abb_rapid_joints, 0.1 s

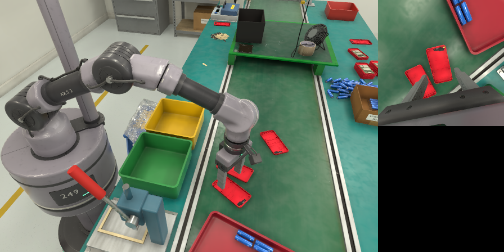R joints -49 56 59 -21 76 14, 429 457 70, 0 0 -100, 24 -97 0, 73. Torso joints 31. Camera 773 115 736, -64 36 -68, 50 87 -1
MoveAbsJ [-48.8,56.2,59.4,-21.3,76.0,13.7], vmax, fine, tool0;
g_MoveTo 73.0;
Set_torso [31.1];

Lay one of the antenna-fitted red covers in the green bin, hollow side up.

MoveAbsJ [-48.7,57.1,58.4,-21.3,76.1,13.5], vmax, fine, tool0;
